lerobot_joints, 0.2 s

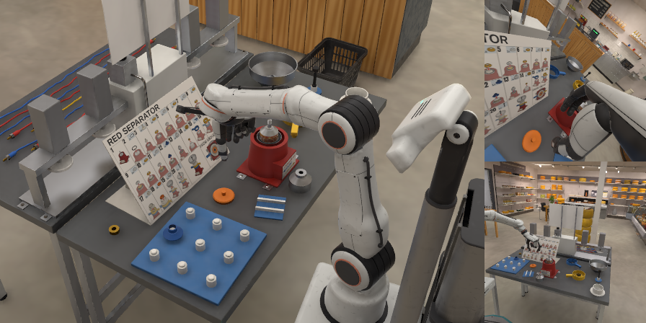R joints 22 8 106 -59 63 66, 540 -319 967, -1 -2 -100, 11 -99 2, 64, tips 21 24 176, 34 109 178, 9 109 178, -14 57 94, -30 56 85. Torso joints 424. Base. Camera -19 950 2086, 29 -71 -65, -93 -38 0
{"j1.pos": 22.4, "j2.pos": 8.4, "j3.pos": 105.9, "j4.pos": -59.4, "j5.pos": 63.0, "j6.pos": 66.0, "grip.pos": 47, "thumb_x.pos": 21.3, "thumb_y.pos": 23.8, "thumb_z.pos": 176.4, "index_x.pos": 34.0, "index_y.pos": 109.0, "index_z.pos": 177.8, "middle_x.pos": 9.2, "middle_y.pos": 109.5, "middle_z.pos": 177.9, "ring_x.pos": -14.2, "ring_y.pos": 57.3, "ring_z.pos": 93.6, "little_x.pos": -30.1, "little_y.pos": 55.7, "little_z.pos": 84.6, "t1.pos": 424.4, "forward.pos": 0.0, "left.pos": 0.0, "turn_left.pos": 0.0}

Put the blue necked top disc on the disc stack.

{"j1.pos": 17.6, "j2.pos": 7.8, "j3.pos": 109.3, "j4.pos": -59.1, "j5.pos": 59.9, "j6.pos": 68.8, "grip.pos": 47, "thumb_x.pos": 21.4, "thumb_y.pos": 24.0, "thumb_z.pos": 176.4, "index_x.pos": 34.0, "index_y.pos": 108.6, "index_z.pos": 177.8, "middle_x.pos": 9.1, "middle_y.pos": 109.2, "middle_z.pos": 177.9, "ring_x.pos": -14.3, "ring_y.pos": 57.2, "ring_z.pos": 93.5, "little_x.pos": -30.1, "little_y.pos": 55.8, "little_z.pos": 84.5, "t1.pos": 424.4, "forward.pos": 0.0, "left.pos": 0.3, "turn_left.pos": 0.0}
